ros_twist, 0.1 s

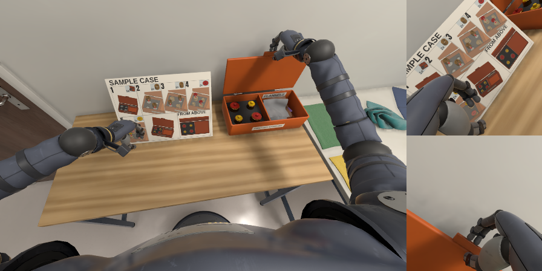R 700 -384 1156, 54 0 -84, 84 0 54, 20, tips 15 29 124, 24 64 125, 7 64 125, -10 40 66, -22 39 60. L 453 201 1003, 8 -4 -100, -90 43 -9, 30, tips 15 -24 124, 24 -69 125, 6 -69 125, -10 -41 66, -21 -40 59. Base. Head -8 58. Camera 117 -9 1526, 52 -7 -85, -14 -99 0

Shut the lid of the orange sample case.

right_twist: {linear: {x: -0.003, y: 0.005, z: 0.001}, angular: {x: 0.00, y: 0.00, z: 0.00}}
right_gripper: {position: 0.018}
right_thumb: {thumb_x: 0.000, thumb_y: 0.000, thumb_z: 0.000}
right_index: {index_x: 0.000, index_y: 0.000, index_z: 0.000}
right_middle: {middle_x: 0.000, middle_y: 0.000, middle_z: 0.000}
right_ring: {ring_x: 0.000, ring_y: 0.000, ring_z: 0.000}
right_little: {little_x: 0.000, little_y: 0.000, little_z: 0.000}
left_twist: {linear: {x: 0.000, y: 0.000, z: 0.000}, angular: {x: 0.00, y: 0.00, z: 0.00}}
left_gripper: {position: 0.030}
left_thumb: {thumb_x: 0.000, thumb_y: 0.000, thumb_z: 0.000}
left_index: {index_x: 0.000, index_y: 0.000, index_z: 0.000}
left_middle: {middle_x: 0.000, middle_y: 0.000, middle_z: 0.000}
left_ring: {ring_x: 0.000, ring_y: 0.000, ring_z: 0.000}
left_little: {little_x: 0.000, little_y: 0.000, little_z: 0.000}
cmd_vel: {linear: {x: 0.000, y: 0.000}, angular: {z: 0.00}}
head: {pan: 0.00, tilt: 0.00}
